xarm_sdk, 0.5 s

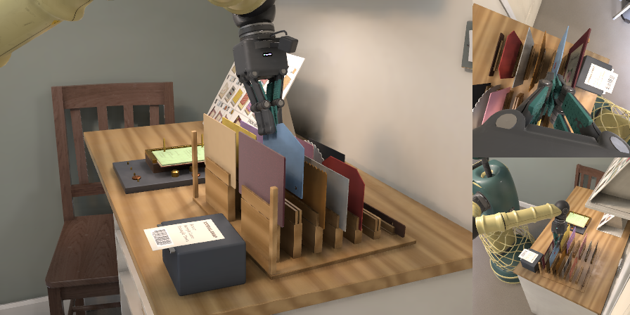R 727 -94 218, 8 -33 -94, -97 -25 0, 1. Base. Camera 505 -993 463, 17 93 -31, 98 -18 0
arm.set_servo_cartesian([726.7, -93.9, 217.6, 179.9, -19.6, -75.8])
arm.set_gripper_position(6)
base.move(0.0, 0.0, 0.0)

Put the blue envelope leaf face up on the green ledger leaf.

arm.set_servo_cartesian([708.8, -52.2, 317.8, 182.5, -11.3, -66.9])
arm.set_gripper_position(0)
base.move(0.1, 0.0, 0.0)
